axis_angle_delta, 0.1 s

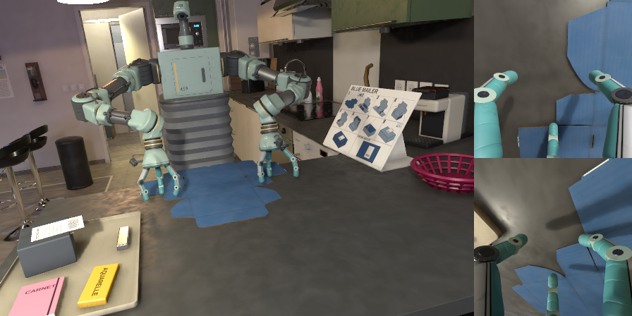R 570 -193 28, 25 1 -97, -49 86 -12, 91, tips 0 -54 147, 47 27 146, -46 26 147. L 591 204 32, 25 0 -97, 48 -87 12, 126, tips 0 70 147, 60 -35 146, -63 -36 146. Base. Camera 1639 -141 451, -94 19 -30, 22 97 -9

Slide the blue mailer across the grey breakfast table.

right position: -1.0 -0.5 -0.3; rotation: -0.14 0.57 -0.81 0.9; gripper: 9.6; thumb: 0.0 0.0 0.0; index: 0.7 0.3 0.0; middle: 0.0 0.1 0.0
left position: -0.9 -0.4 -0.3; gripper: 12.8; index: 0.0 0.0 0.0; middle: -0.3 0.0 -0.1
base: 0.0 0.0 0.0
